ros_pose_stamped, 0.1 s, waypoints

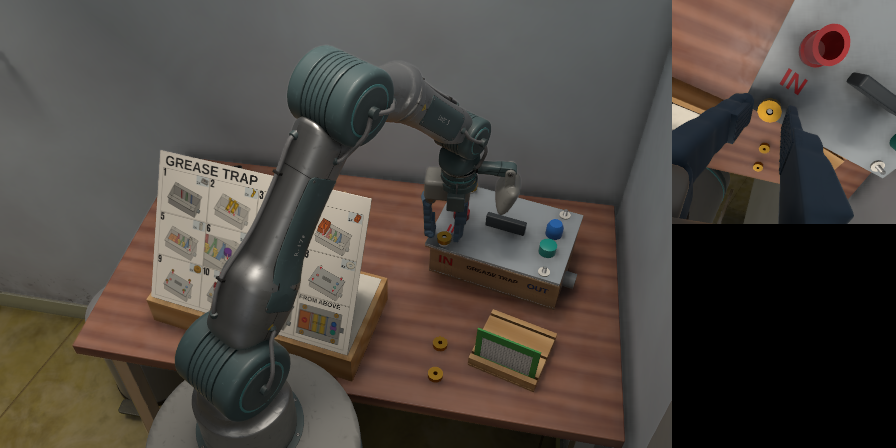R 346 -444 155, 0 0 -100, -39 -92 0, 35. Base. Camera -573 -78 1197, 69 -10 -72, -20 -98 -6
pose: {position: {x: 0.3464, y: -0.4443, z: 0.1547}, orientation: {x: 0.980, y: -0.198, z: -0.001, w: 0.001}}
gripper: {position: 0.0353}
base: {forward: 0.0000, left: 0.0000, turn_left: 0.000}

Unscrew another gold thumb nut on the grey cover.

pose: {position: {x: 0.3471, y: -0.4442, z: 0.1379}, orientation: {x: 0.981, y: -0.195, z: 0.002, w: 0.003}}
base: {forward: 0.0009, left: -0.0004, turn_left: 0.000}
